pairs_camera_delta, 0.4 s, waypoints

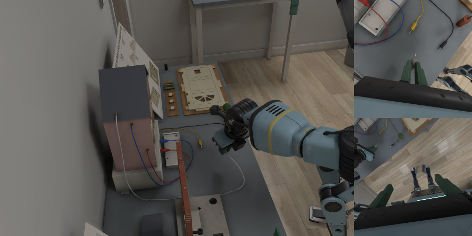R 350 -345 952, 8 78 62, 27 -61 74, 110. L 155 102 1032, -11 53 84, 86 -37 34, 11. Camera 793, -8 -78 -62

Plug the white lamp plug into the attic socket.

R: position x=+0 y=+0 z=+0 | L: position x=-61 y=-9 z=-8 rotation rx=-2.1 ry=-19.5 rz=-15.0 grip=-11
